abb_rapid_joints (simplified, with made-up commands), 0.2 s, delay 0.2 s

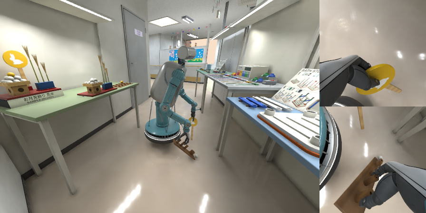R joints 0 12 -8 86 6 -60 -12, 249 -270 243, -59 -24 -78, 73 27 -63, 78, tips 15 4 125, 21 97 127, 4 95 126. L joints 26 26 -39 77 30 -64 123, 399 198 255, -2 -66 -75, 13 -75 65, 4, tips 16 -38 125, 22 -56 125, 4 -57 125. Torso joints 17. Base. Camera 224 -1296 1036, -18 91 -37, 98 19 -1
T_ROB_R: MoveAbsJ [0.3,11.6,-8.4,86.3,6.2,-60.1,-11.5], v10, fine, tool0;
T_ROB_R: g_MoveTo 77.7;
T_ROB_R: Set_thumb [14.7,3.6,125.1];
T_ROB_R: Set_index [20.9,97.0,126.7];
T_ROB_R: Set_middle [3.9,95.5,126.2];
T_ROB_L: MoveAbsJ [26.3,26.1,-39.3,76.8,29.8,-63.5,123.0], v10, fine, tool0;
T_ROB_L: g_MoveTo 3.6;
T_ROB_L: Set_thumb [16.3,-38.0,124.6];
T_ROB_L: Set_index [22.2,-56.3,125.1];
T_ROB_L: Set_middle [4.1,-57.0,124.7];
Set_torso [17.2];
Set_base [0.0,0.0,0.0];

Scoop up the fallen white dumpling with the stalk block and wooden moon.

T_ROB_R: MoveAbsJ [3.7,13.7,-12.3,84.8,7.4,-60.9,-8.0], v80, fine, tool0;
T_ROB_R: g_MoveTo 63.1;
T_ROB_R: Set_thumb [14.9,17.8,125.2];
T_ROB_R: Set_index [19.6,91.2,127.7];
T_ROB_R: Set_middle [5.3,86.2,125.6];
T_ROB_L: MoveAbsJ [26.3,26.1,-39.3,76.5,29.8,-63.4,122.9], v10, fine, tool0;
T_ROB_L: g_MoveTo 0.0;
T_ROB_L: Set_thumb [19.3,-58.8,116.5];
T_ROB_L: Set_index [20.1,-43.3,120.3];
T_ROB_L: Set_middle [4.8,-51.4,122.2];
Set_torso [18.1];
Set_base [0.0,0.1,0.0];
